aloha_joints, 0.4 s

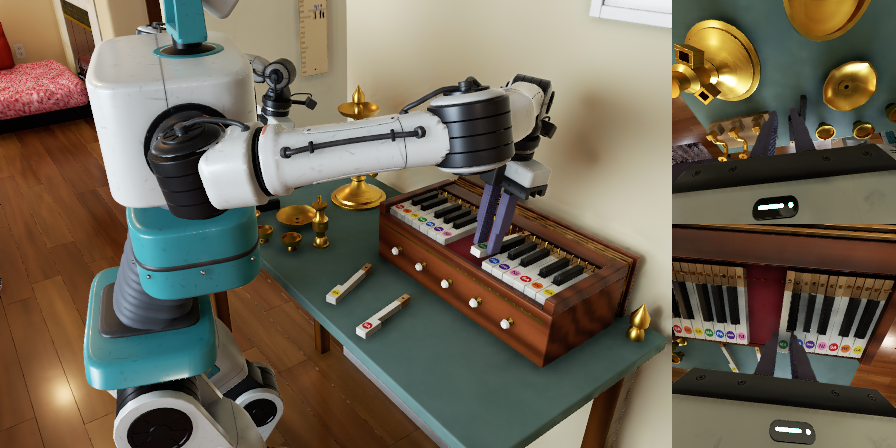R joints 101 24 -107 74 -70 83 33, 522 -128 141, -11 6 -99, 23 -97 -8, 21. L joints 99 99 -112 129 -96 90 -138, 237 425 70, -19 3 -98, 20 -98 -7, 24. Torso joints 327. Base. Camera 27 -876 658, 25 84 -48, 96 -29 -2
[1.722, 1.726, -1.962, 2.243, -1.676, 1.577, -2.401, 0.19, 1.767, 0.417, -1.875, 1.298, -1.214, 1.440, 0.576, 0.16, 0.327, 0.000, 0.000, 0.000]

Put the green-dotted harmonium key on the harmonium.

[1.722, 1.725, -1.963, 2.242, -1.676, 1.576, -2.401, 0.19, 1.756, 0.417, -1.874, 1.282, -1.222, 1.445, 0.515, 0.00, 0.327, 0.000, 0.000, 0.000]
